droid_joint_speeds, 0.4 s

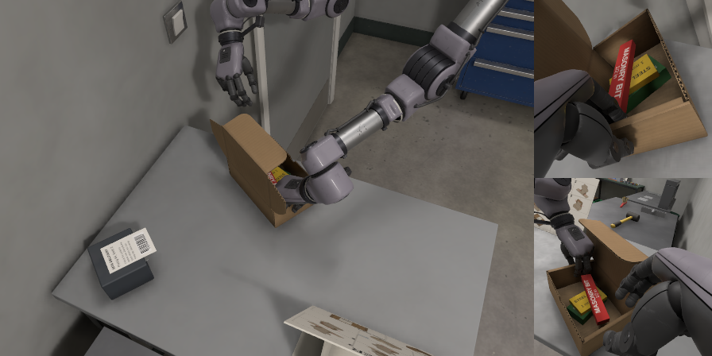R joints 13 4 101 45 -86 -19, 504 -146 206, -16 40 -90, 82 56 10, 40, tips 15 19 124, 23 75 125, 5 74 125, -11 40 66, -27 38 60. L joints 33 -4 46 37 -69 -84, 567 112 48, 3 -5 -100, -26 96 -6, 3, tips 11 -37 124, 21 -53 125, 5 -58 123, -12 -43 56, -28 -40 51. Torso joints 691. Base. Camera 977 649 1012, -33 -53 -78, -81 59 -5

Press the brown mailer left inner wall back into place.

[0.33, 0.12, -0.20, -0.01, 0.04, 0.46, 0.59, -0.002, -0.019, 0.003, 0.001, 0.008, 0.001, 0.000, 0.008, 0.002, 0.000, 0.000, 0.005, 0.000, 0.000, 0.004, 0.00, 0.00, 0.00, 0.00, 0.00, 0.00, 1.00, 0.000, 0.000, 0.000, 0.000, 0.000, 0.000, 0.000, 0.000, 0.000, 0.000, 0.000, 0.000, 0.000, 0.000, 0.000, 0.000, 0.000, 0.000, 0.000]
